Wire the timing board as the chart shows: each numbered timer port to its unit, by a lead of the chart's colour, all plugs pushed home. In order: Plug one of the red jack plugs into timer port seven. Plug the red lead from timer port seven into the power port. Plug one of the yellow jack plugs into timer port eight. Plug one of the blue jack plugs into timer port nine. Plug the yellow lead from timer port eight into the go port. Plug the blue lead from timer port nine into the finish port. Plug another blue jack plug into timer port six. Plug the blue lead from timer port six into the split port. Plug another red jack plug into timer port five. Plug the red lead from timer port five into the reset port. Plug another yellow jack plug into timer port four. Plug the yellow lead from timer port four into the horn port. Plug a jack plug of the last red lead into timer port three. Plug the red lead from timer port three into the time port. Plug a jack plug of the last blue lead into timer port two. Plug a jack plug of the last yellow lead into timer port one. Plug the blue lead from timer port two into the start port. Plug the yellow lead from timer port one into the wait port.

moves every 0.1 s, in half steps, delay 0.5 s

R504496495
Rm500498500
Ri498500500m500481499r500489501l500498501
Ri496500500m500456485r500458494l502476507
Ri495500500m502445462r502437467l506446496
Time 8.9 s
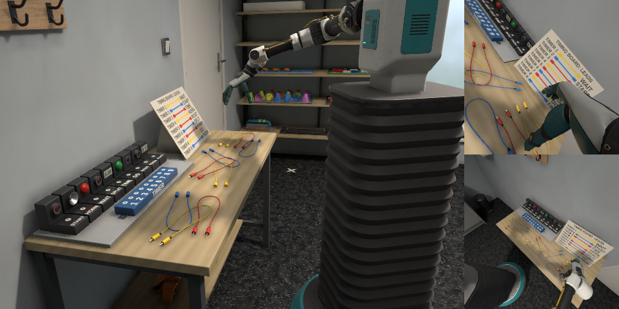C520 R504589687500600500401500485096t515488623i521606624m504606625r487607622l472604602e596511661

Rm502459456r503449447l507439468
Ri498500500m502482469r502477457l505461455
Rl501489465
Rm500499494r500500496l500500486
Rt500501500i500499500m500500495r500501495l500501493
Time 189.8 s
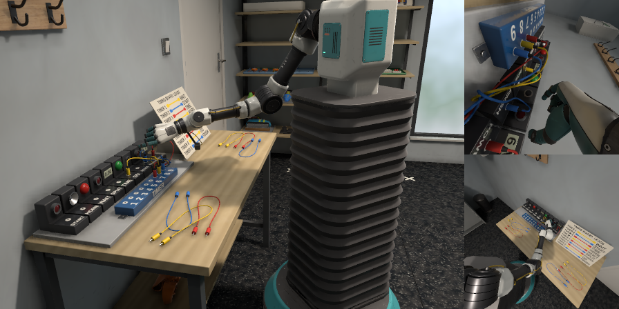C520 R409614608412541526467487407047t515504624i515589624m506544574r490540566l478540559e536575628

hold
hold
hold
hold
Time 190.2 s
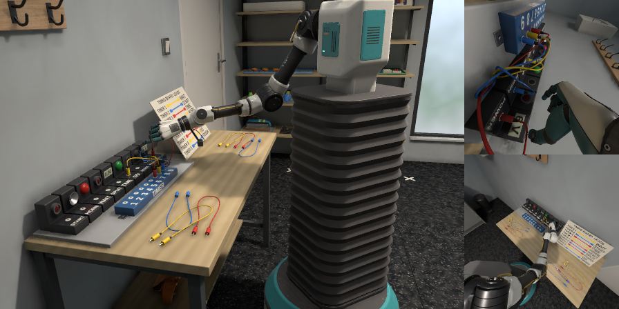C520 R411614618412540526467486407047t515504624i515589624m506544574r490540566l478540559e538575635

hold
hold
hold
R511496504502498496500
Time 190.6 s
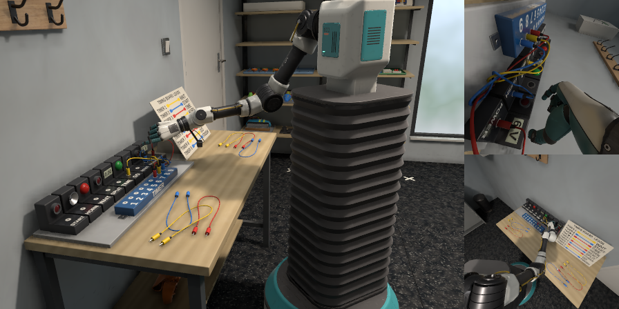C520 R411614616412541526466487407047t515504624i515589624m506544574r490540566l478540559e538575634

R521496514504496492500
R535496529506490488500
R546496537509486483500
R558496549513484477500
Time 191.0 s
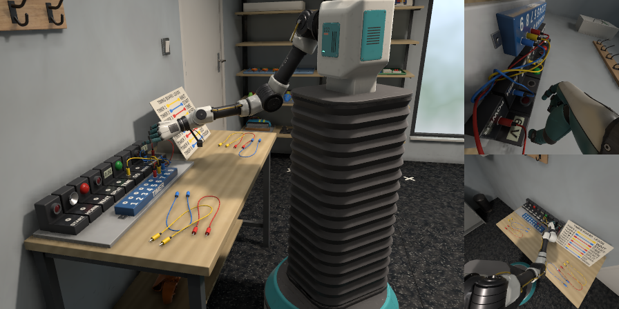C520 R411614617412541526466487407047t515504624i515589624m506544574r490540566l478540559e538575635

R565498556514482472500
R568498559514480472500
R567498557514480472500t499499500
R567500557514480469500
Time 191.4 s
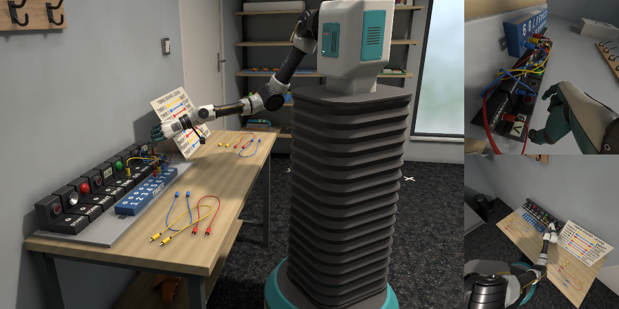C520 R415614620414545524469491405047t515504624i515589624m506544574r490540566l478540559e540574640

R568498559514480469500t500498500
R568498559515480471500
R567500557515480471500t501499500
R565500556512480470500t501500500
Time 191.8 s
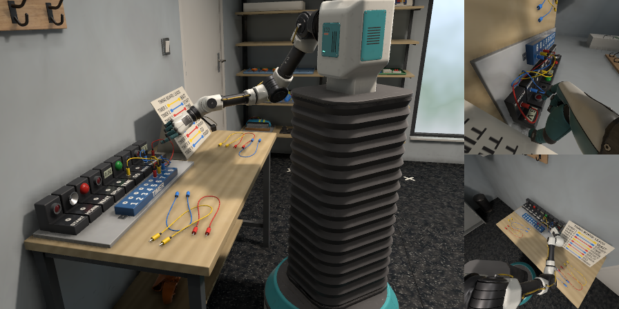C520 R428615631421558518482506402046t515506624i515589624m506544574r490540566l478540559e546567659

R565498556514480469500
R565498556515480471500
R567500557515480471500
R565500556514480469500
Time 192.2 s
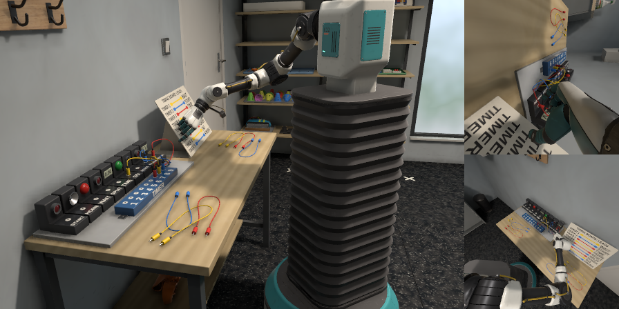C520 R443616644432572514499519402047t514504624i515589624m506544574r490540566l478540559e548551677

R567500557514480469500
R565498558515480471500
R567498557515480471500
R565500556515482471500
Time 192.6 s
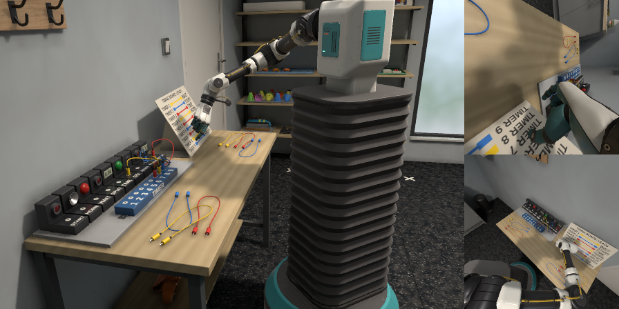C520 R460618658449585514521528406047t515504624i515589624m506544574r490540566l478540559e544528688

R568500556515482471500
R568500556515482471500
R567500554515480471500
R567500554515480471500
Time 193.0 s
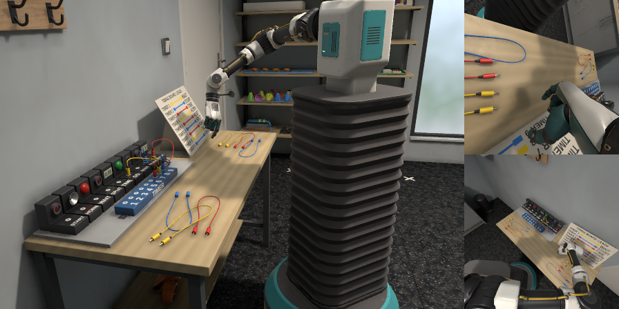C520 R474619670466592517541531414047t515504624i515589624m506544574r490540566l478540559e540517688

R570500555515480471500
R566504553514482472500
R561510547513484475500
R547514535513488480500
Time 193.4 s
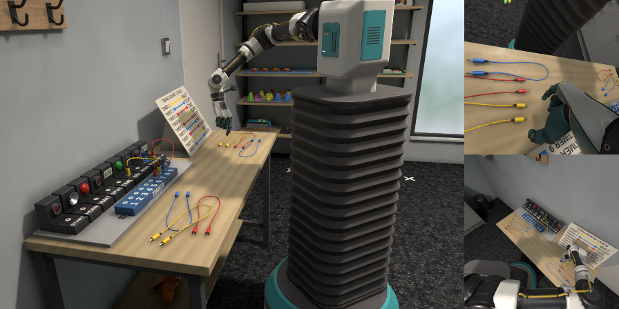C520 R487621681481596523557529423047t515504624i515589624m506544574r490540566l478540559e539515688

R535518526509490485500
R521516511505494491500
R511512504
R504506499
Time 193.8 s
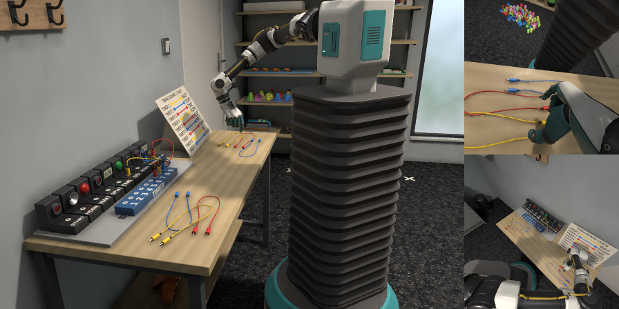C520 R503622695499595532575522437047t515504624i515589624m506544574r490540566l478540559e545524689

hold
hold
hold
R499512498
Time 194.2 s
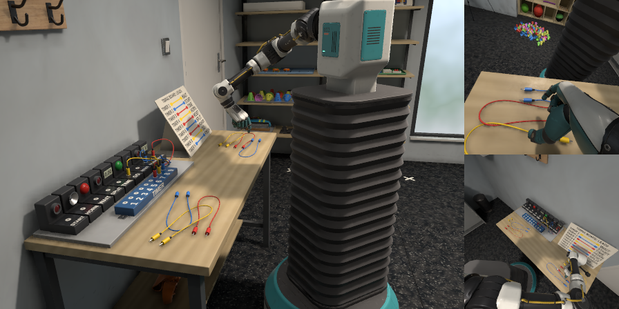C520 R509626700506593537580518443047t515504624i515589624m506544574r490540566l478540559e549532688

R499530498
R499544496
R498544497502498499500
R495536496
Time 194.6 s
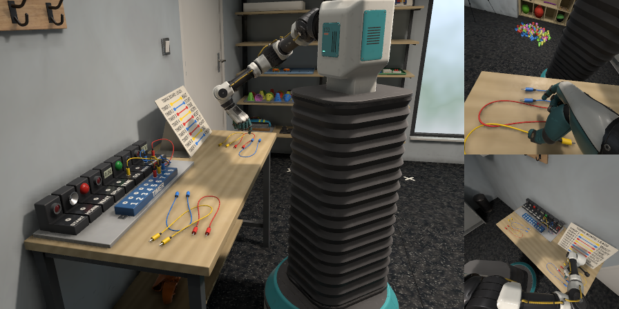C520 R510627700506593537580518443047t515504624i515589624m506544574r490540566l478540559e550535687

R490522497
R482508503
R478500504
R483492501
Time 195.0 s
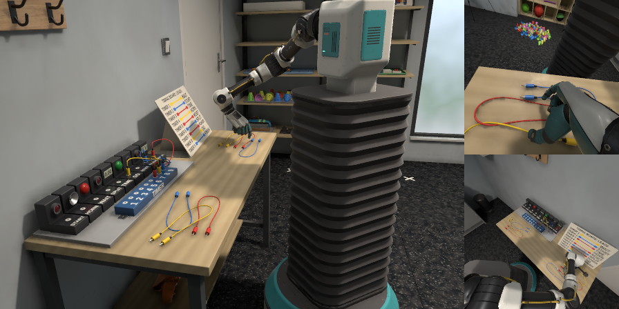C520 R509636700506593537580517443047t515504624i515589624m506544574r490540566l478540559e551549680

R494486499t500502498i500497495
R504472499t501508491i501489483
R515460496500498500500t501511483i501489484
R524462492499492496500t500510485i501491489
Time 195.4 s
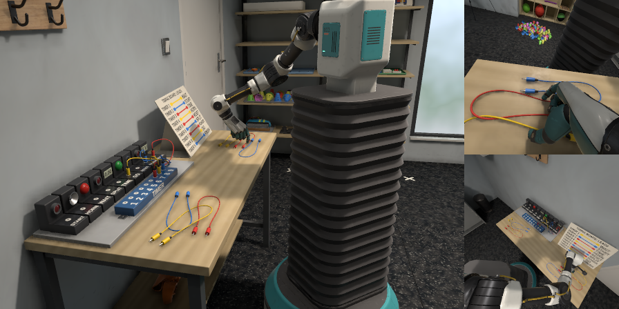C520 R506640701507593537581517444047t515504624i515589624m506544574r490540566l478540559e548554674

R530470487500484490500t500509491i501490497
R538480484500474487500t501510498i502489500
R541488484501470484500t501505500i500499500r500500499
R542494483499468483500t501509498i501494498m500500498r500500498l501500499
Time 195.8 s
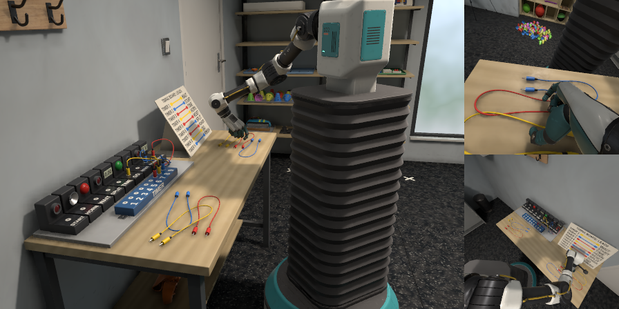C520 R505636701506592538581517444036t516510618i516579613m506544574r490540566l478540559e547553674

R539496482499470483500t500505500i500498500m500500501r499500500l501499501
R532494486502474486500t500502499i501491498m500500499r500500499l501500500
R524494489501482492500t500498500i500500501m500500501r500500501l500500501
R514496495501490494500t501502499i501496499r500500499l500500499
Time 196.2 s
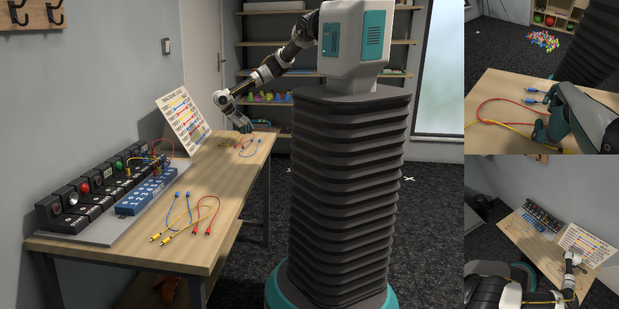C520 R513631698507592539591510459017t517523607i517568608m506544574r490540566l478540559e553546682

Rt501511496i501491496m500500497r500500497l500500498
R500496497t500501501i499502501m500500501r500500501l500500501
Rr500500501l500500501
Rr500500502
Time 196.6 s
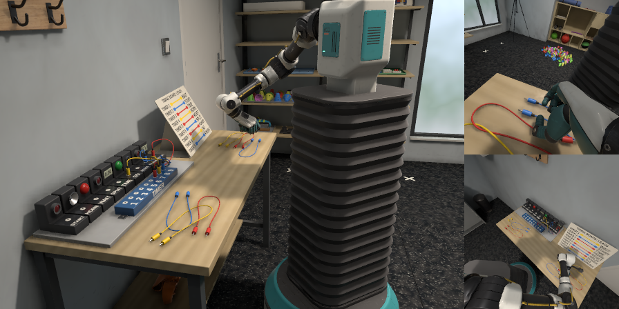C520 R520631695509591541597501477011t517527606i518563606m507544573r490540565l479539559e558547683

hold
Ri500501500
hold
hold
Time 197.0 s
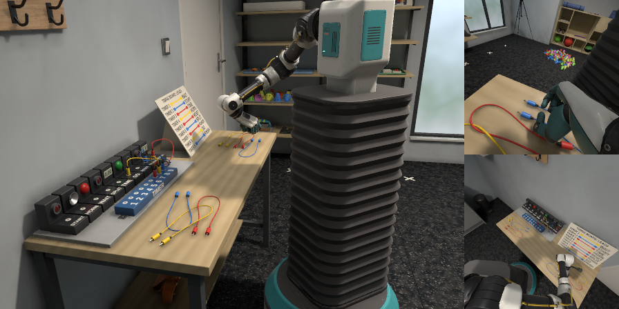C520 R521631695509591541598500479005t518532605i518561606m507543573r490540565l479539559e558548682

hold
R499496498
R499498498
hold
R500498497
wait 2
R501504504
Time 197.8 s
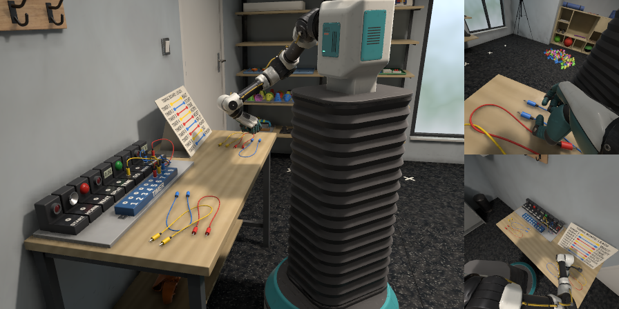C520 R521631695509591541598500479011t517529607i518566608m507544575r490540566l479539559e558548682

R503514513
R504528522
R504538528
R504542525501500502500
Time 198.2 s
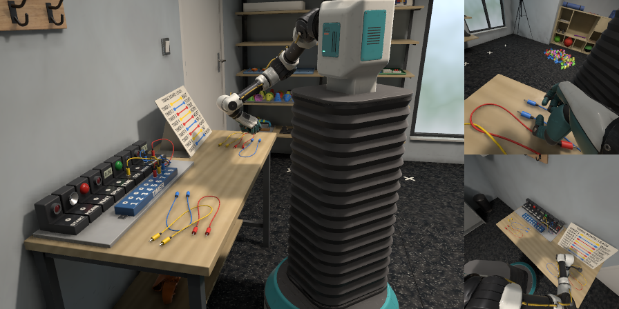C520 R520631695509591541598500479011t517529607i518566608m507544575r490540566l479539559e558549682

R503536518501500502500
R503530508
R502522499
R500514497
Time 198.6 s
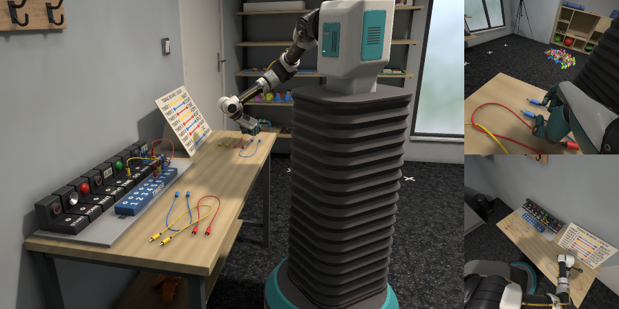C520 R521636699510591541598499478011t517529607i518566608m507544575r490540566l479539559e559555677

R503514498
R508512497i499503502
R509510495t500505500i499498502
Ri500497502
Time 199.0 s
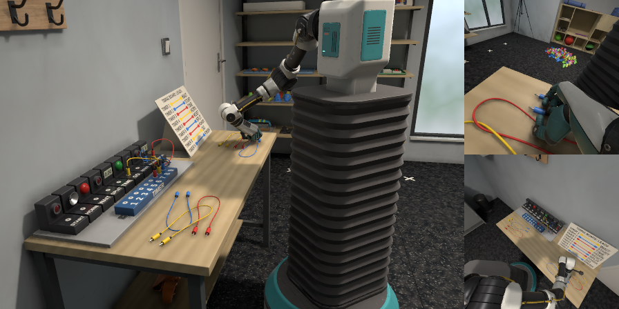C520 R521644703509591541598500478011t517529607i518566608m507544575r490540566l479539559e558560673

Rt499500500
Ri501495500
R508502497i500495500
Ri500495500
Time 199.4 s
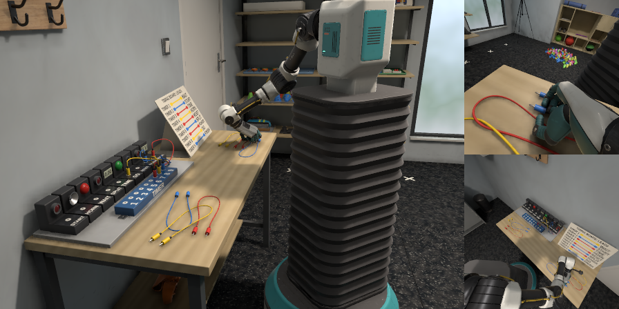C520 R521645703510591541598499479011t518528606i518565607m507544575r490540566l479539559e557562670

Ri500495500
Ri501495499
Ri501495499
Rt499501501i500498499
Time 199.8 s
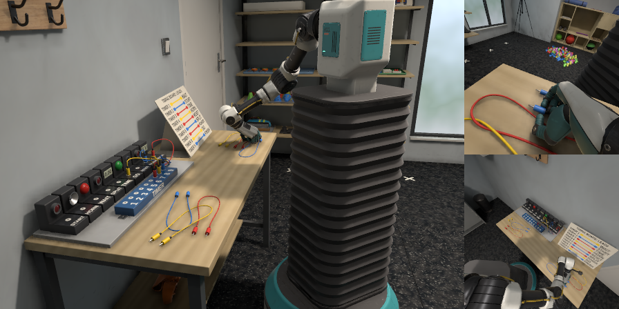C520 R521646703509591542598501479007t518529605i519559608m507544575r490540566l479539559e557562671

Rt500505499i501496497m500500498r500500498l500500499
Rt499508498i501493496m500500497r500500497l501500497
Rt500508497i502492495m500500497
Rt499507497i502491495m500500497r500500497l501501497
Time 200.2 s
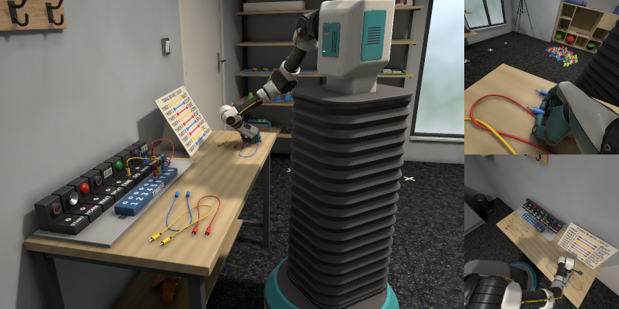C520 R521646703508591542598501479005t518529605i519554608m507544575r490540566l479539559e557562671

Rt499507497m500500497r500500497
Ri499489494m500500497l500500498
Rt499507496i497489493m500500497r500500497l500500498
hold
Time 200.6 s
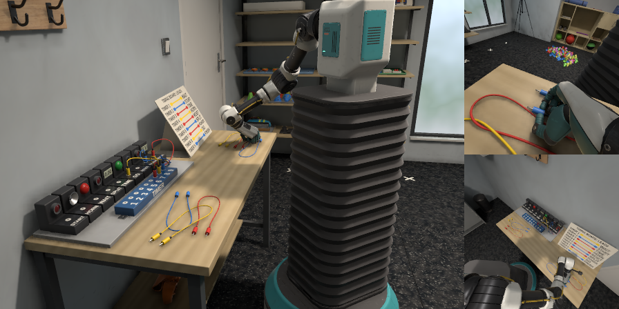C520 R521646703508591542598501479002t519531606i519553608m507544573r490540564l479539558e557562671

Rm500500497r500501497l500501498
hold
Rt499507496i499488493m500500497l500501498
Rr499501498
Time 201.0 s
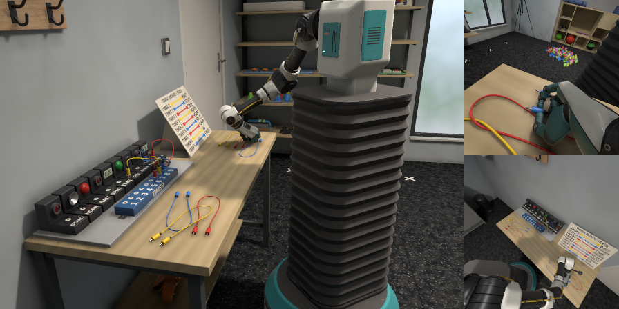C520 R521645703508591542598501479002t519532607i527554610m507544569r490540561l479540555e557562671

R506498498t500511494i500485490m500501498r499501499
R506486498t500517490i500480485r499502499
R503468498t501518489i502478484
R497448502504502502500
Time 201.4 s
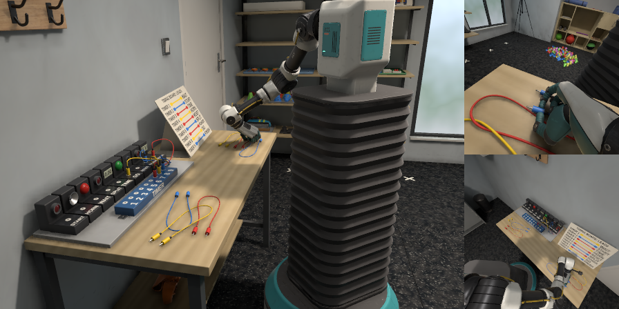C520 R521646703509591542598501479001t519533606i521555609m507544566r490541558l479541553e557562671

R492438503511502504500
R488434507518504507500l500501500
R480438510523504510500
R475448514528506514500
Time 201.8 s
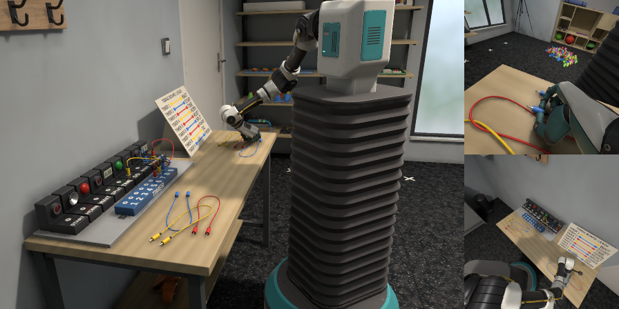C520 R522645703509591541598500478001t518533607i520555609m507545563r490542557l478541551e558561672

R474456515532506516500
R473458514533506517500
R472458509533506520500
R473460508531506521500
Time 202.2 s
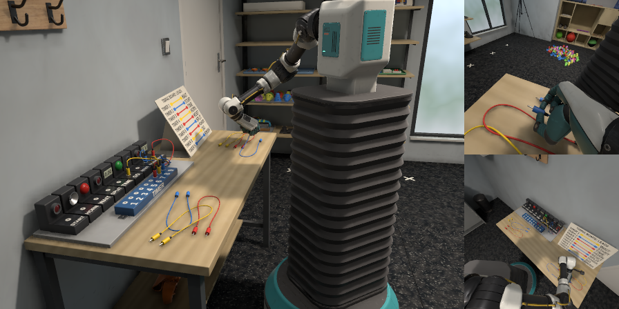C520 R520633704507588548597505477001t518533607i519554609m507545563r490543556l478541551e559550681

R473460508530506522500
R472460506528506524500
R472460504528506524500
R474460499527506525500
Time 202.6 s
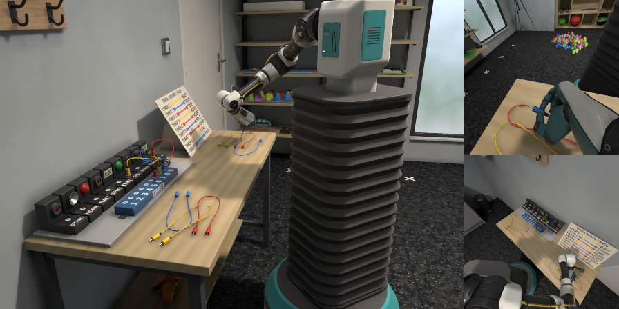C520 R514623708499575566595522476001t518533607i519554609m507545563r489543556l478542551e557544685

R473460498526506528500
R473460498526506528500
R476462495525506529500
R477462493523504530500
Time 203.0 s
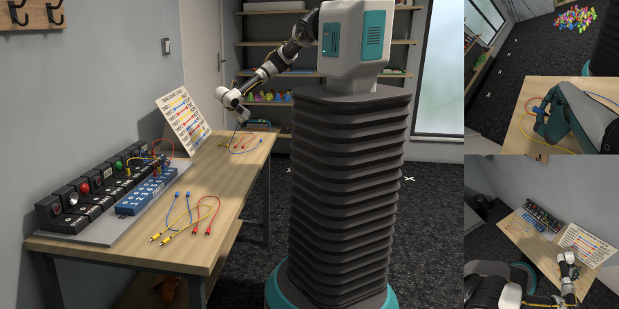C520 R507614711491555583587545480001t518533607i519554609m507545563r489543556l478542551e556541686

R477462493523504530500
R478462491522504531500
R479462489520504533500
R477460487518504534500
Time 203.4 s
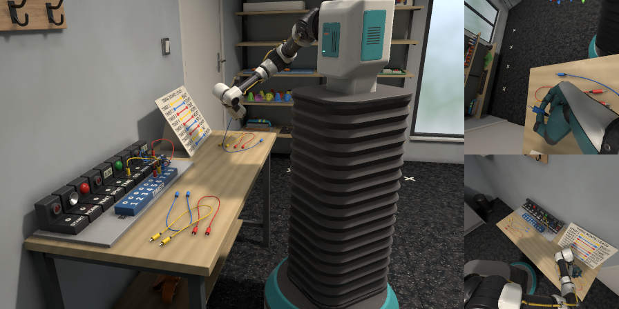C520 R502606711486538591577562485001t518533607i519554609m507545563r489543556l478542551e555540686

R479460486517504532500
R479460486516504533500
R482462486514502535500
R483462485514502535500
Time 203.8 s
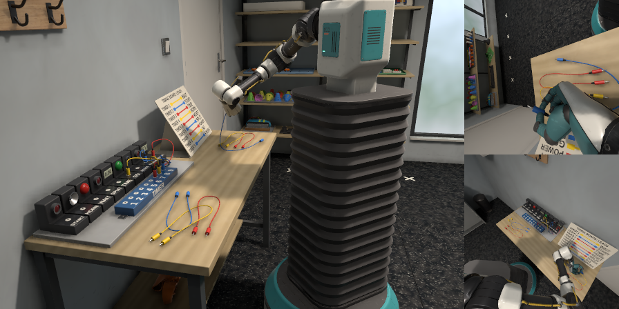C520 R497598710483519597560580495001t518533607i519554609m507545563r489543556l478542551e555540686

R484460482512502536500
R484462479512502536500
R485464481511500534500
R488468481509500531500
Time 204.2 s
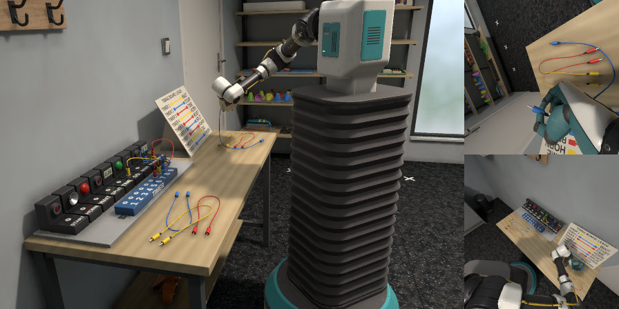C520 R491589708484501599535594505001t518533607i519554609m507545563r489543556l478542551e554538687

R489472486508500527500
R491480489505500519500
R497488492503500510500t502519488
R499492496
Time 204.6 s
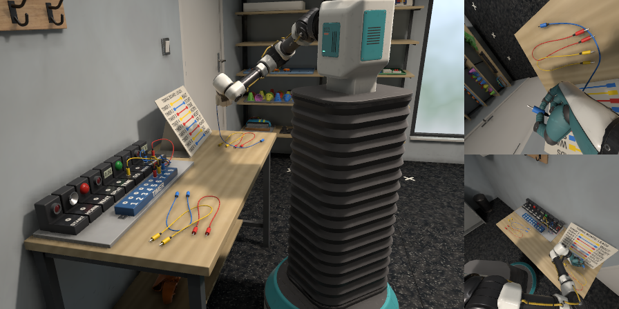C520 R488581704487488598509599513001t518533607i519554609m507545563r489543556l478542551e554537687

hold
hold
hold
hold
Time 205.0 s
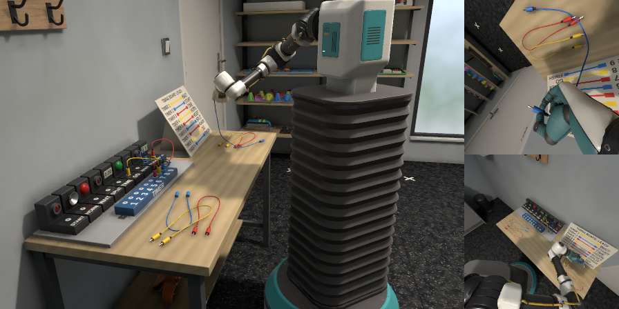C520 R486576702489482598493598517001t518533607i519554609m507545563r489543556l478542551e553537687

B502502504
R500498497 B510511517
B521522533
B528531545
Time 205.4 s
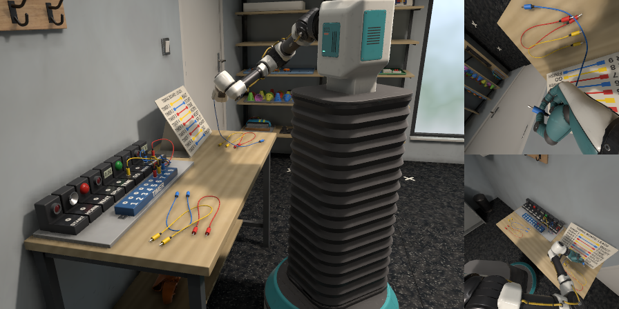C520 R486575702490482598491598518001t518533607i519554609m507545563r489543556l478542551e553537687

B531534550
B527529543
B517519528
B508509514
